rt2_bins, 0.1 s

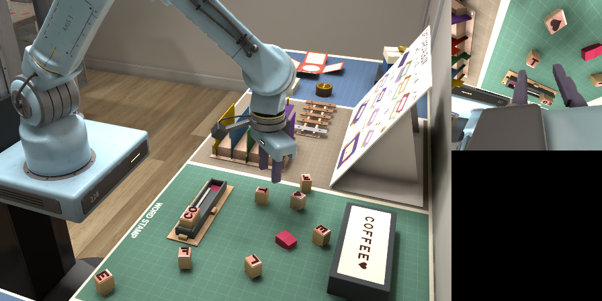R 569 6 84, 0 1 -100, 71 -71 0, 39. Camera 761 -715 563, -31 80 -52, 93 36 0

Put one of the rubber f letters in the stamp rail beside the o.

0 140 141 125 128 129 107 116
